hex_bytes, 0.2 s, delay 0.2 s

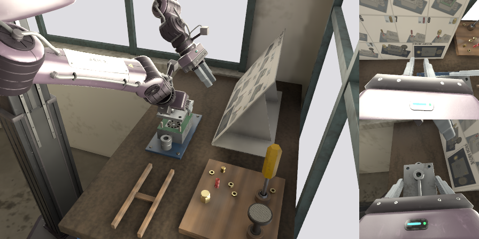R -13 532 788, 24 71 66, 94 0 -34, 85. L 101 487 871, 60 75 -28, -43 0 -90, 24. Base. Camera 1463, 0 60 80, 100 0 0

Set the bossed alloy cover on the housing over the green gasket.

7CF7FD82C8008008005048008057FE800800800C7A800800800
